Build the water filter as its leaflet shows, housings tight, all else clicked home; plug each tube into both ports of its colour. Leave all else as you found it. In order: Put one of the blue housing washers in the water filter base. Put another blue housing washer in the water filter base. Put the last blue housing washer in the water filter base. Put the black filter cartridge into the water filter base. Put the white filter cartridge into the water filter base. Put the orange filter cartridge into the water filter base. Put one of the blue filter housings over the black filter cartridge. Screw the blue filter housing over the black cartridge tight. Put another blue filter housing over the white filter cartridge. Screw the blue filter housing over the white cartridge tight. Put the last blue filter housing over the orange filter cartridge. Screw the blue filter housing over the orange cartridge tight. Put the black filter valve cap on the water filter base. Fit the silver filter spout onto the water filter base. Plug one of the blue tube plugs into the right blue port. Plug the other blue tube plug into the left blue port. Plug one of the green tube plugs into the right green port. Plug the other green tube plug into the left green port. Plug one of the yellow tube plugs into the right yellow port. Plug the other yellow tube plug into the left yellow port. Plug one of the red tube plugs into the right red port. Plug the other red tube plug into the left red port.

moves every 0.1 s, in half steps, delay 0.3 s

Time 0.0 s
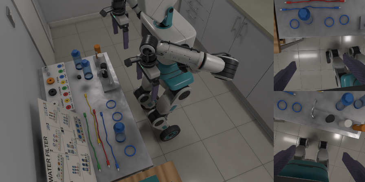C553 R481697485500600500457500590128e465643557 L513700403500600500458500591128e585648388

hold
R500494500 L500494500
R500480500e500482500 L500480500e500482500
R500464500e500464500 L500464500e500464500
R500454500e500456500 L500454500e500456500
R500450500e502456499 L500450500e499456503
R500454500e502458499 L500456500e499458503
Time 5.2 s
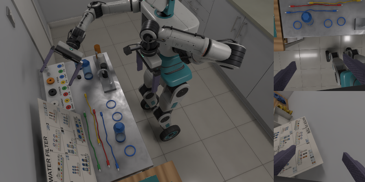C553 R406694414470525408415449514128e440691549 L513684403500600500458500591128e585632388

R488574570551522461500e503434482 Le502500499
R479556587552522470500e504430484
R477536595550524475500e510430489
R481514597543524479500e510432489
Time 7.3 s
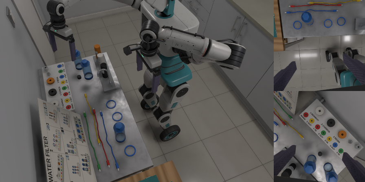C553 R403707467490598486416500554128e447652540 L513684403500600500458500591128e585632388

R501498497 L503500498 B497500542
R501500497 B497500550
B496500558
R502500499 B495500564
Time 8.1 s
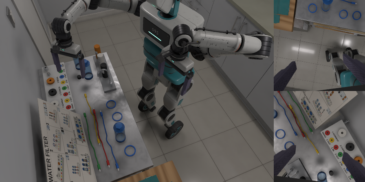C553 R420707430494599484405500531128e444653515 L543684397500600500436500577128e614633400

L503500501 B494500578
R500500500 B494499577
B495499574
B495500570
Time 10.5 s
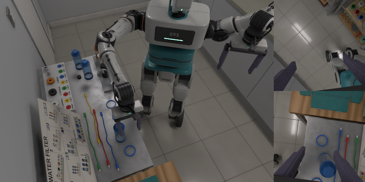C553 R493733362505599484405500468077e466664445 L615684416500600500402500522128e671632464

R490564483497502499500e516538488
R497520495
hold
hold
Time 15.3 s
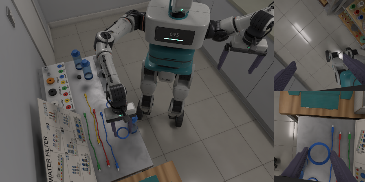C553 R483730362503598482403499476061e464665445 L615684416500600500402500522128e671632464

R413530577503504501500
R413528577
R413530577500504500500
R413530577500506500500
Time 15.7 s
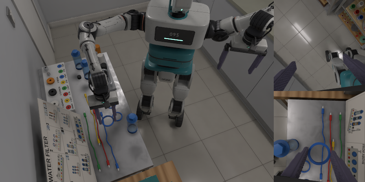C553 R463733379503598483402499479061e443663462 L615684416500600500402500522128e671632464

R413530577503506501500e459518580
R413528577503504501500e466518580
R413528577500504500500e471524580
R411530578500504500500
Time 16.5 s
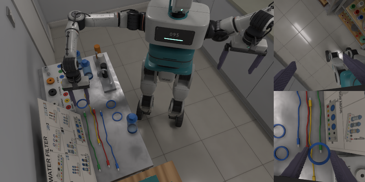C553 R424746414502598482401500486061e423673498 L615684416500600500402500522128e671633464

R392520538
R390518514501504502500e502496476
R397530491499506503500e504492447
R412542477499506503500
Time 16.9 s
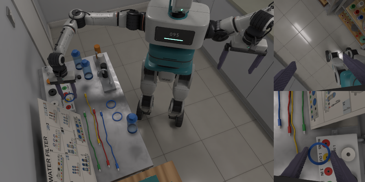C553 R403752427502599483401500490061e421679511 L615684416500600500402500522128e671632464

R449532481
hold
R500498496
hold
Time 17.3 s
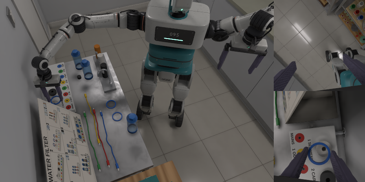C553 R382759426502599483400500493061e422679500 L615684416500600500402500522128e671632464

hold
hold
hold
R496504493
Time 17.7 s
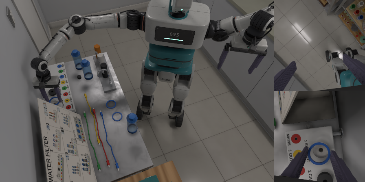C553 R381759425501599483400499493061e422679498 L615684416500600500402500522128e671632464

R493510488501498502500
R494512490
R498510497
R500512500
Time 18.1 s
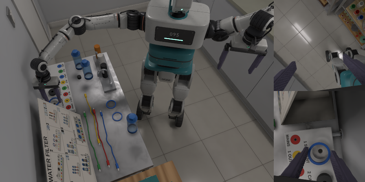C553 R381759424501599483400499493061e423679497 L615684416500600500402500522128e671632464

R501518502
R500520500
R500518500
R500510500
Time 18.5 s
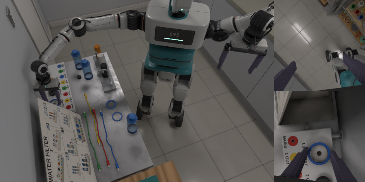C553 R380762423500599483400499492061e423680494 L615684416500600500402500522128e671632464

R500504500
hold
R500500500
R500500500500500500511
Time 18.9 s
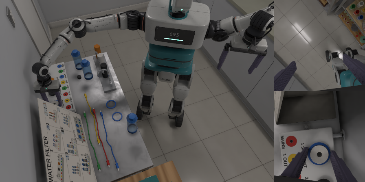C553 R380765423500599483400499492061e423682494 L615684416500600500402500522128e671632464

hold
hold
hold
hold
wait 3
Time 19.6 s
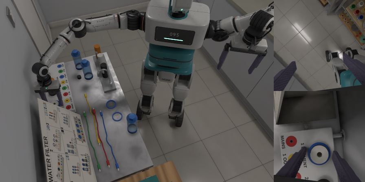C553 R380765423500599483400499492072e423682494 L615684416500600500402500522128e671632464

R511470498502508499506
R527444495502518499500
R563456489504532500500
R597484483506542499500e499478522
R613498480506546499500e501480509
R616498480505546497500e502484492
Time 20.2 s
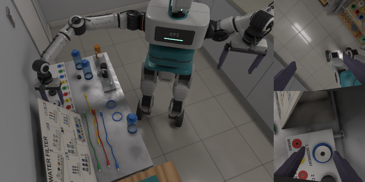C553 R385758422499599484400499502078e423679497 L615684416500600500402500522128e670632464

R616500480507546496500
R616502480506546494500
R616502480504546495500
R618500479504546495500e515482454
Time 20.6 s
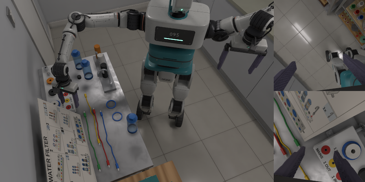C553 R409757418495599490407499536078e423675499 L615684416500600500402500522128e670632464

R618500479506546494500e520480444
R616500480505548492500e524482442
R616502480503546494500e527486443
R618500479501546495500e532488437
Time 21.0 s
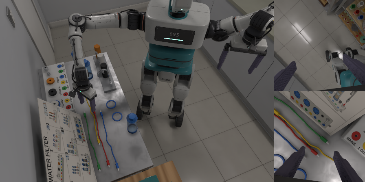C553 R435757414494600495424499565078e425672490 L615684416500600500402500522128e670632464

R618500479503546494500e534488440
R609500480502542492500e536490444
R566500486500526496500
R521500497499510498500
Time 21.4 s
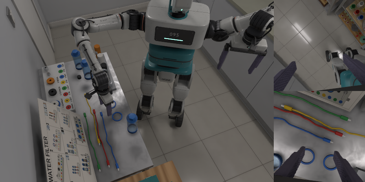C553 R461757409497600499452499588078e431669477 L615684416500600500402500522128e670632464

R500500500
hold
hold
hold
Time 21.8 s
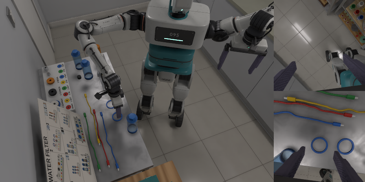C553 R473757407499600500467500594078e437667468 L615684416500600500402500522128e670632464

R500534500
R497566499
R497576499
R499566498
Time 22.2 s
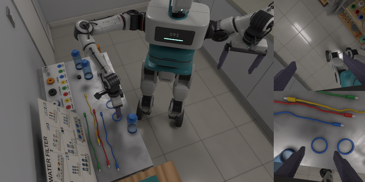C553 R473758407500600500466500594078e436667469 L615684416500600500402500522128e670632464

R500544500
R500520500
hold
hold
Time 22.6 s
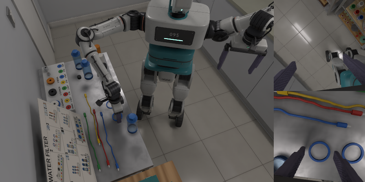C553 R473773407500600500466499594078e437674466 L615684416500600500402500522128e670633464

R500498500500500500495
hold
R500500500
R500500500500500500495
hold
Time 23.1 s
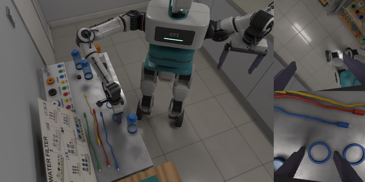C553 R473775407500600500466500594078e437675465 L615684416500600500402500522128e670633464

R500500500500500500495
hold
R500500500500500500495
hold
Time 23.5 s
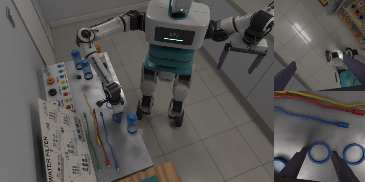C553 R473775407500600500466500594062e437675465 L615684416500600500402500522128e670633464

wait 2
R500500500500500500495
hold
R500500500500500500504
hold
R498496501
R481478507e488486519
R458458515e477476537
R427460529e466480557
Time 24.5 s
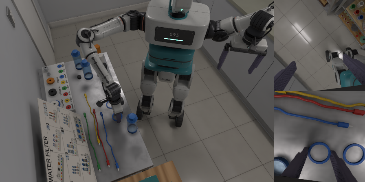C553 R473775407500600500466500594061e437675465 L615684416500600500402500522128e670633464

R403474541502500499500
R393480542
R391482543e463520580
R390484542
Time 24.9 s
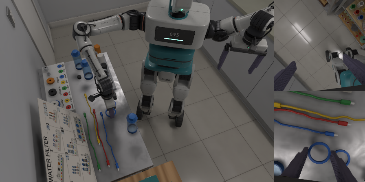C553 R461767412500600500466500594061e433672473 L615684416500600500402500522128e671632464

R391486543
R390484542
R390482542
R391482543
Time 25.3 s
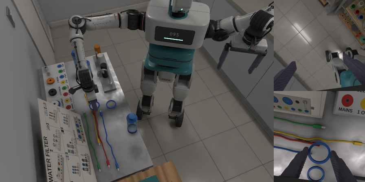C553 R436763421501600500466500594061e424675491 L615684416500600500402500522128e671632464

R391484543
R392484541
R393486542e499500514
R391486543e500494504
